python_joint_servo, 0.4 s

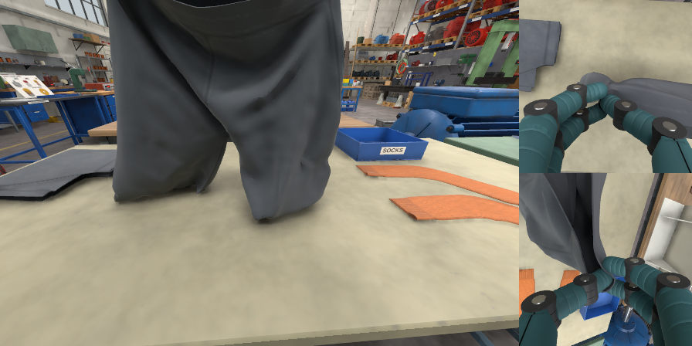R joints 109 55 -61 88 82 -94 42, 570 -137 432, 53 2 -85, 82 26 51, 0, tips 0 -2 141, 12 6 144, -12 5 144. L joints 106 61 -59 89 -97 95 -39, 568 193 433, 51 0 -86, 0 -100 0, 0, tips 0 4 144, 12 -7 146, -12 -5 147. Torso joints 484. Base. Head -4 27. Camera 200 -6 270, 89 -6 -45, -7 -100 0
right.servo_j([1.900, 0.955, -1.063, 1.540, 1.425, -1.638, 0.725])
right.gripper.move(0.000)
right.move_thumb(0.000, -0.002, 0.141)
right.move_index(0.012, 0.006, 0.144)
right.move_middle(-0.012, 0.005, 0.144)
left.servo_j([1.851, 1.057, -1.021, 1.549, -1.696, 1.667, -0.684])
left.gripper.move(0.000)
left.move_thumb(0.000, 0.004, 0.144)
left.move_index(0.012, -0.007, 0.146)
left.move_middle(-0.012, -0.005, 0.147)
torso.move(0.484)
base.move(0.000, 0.000, 0.000)
head.move(-0.070, 0.471)

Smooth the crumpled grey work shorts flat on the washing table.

right.servo_j([1.988, 0.961, -1.061, 1.504, 1.392, -1.633, 0.698])
right.move_thumb(0.000, 0.016, 0.129)
right.move_index(0.012, -0.011, 0.135)
right.move_middle(-0.012, -0.012, 0.135)
left.servo_j([1.928, 1.061, -0.998, 1.517, -1.738, 1.668, -0.708])
left.move_thumb(0.000, -0.023, 0.125)
left.move_index(0.012, 0.016, 0.133)
left.move_middle(-0.012, 0.019, 0.132)
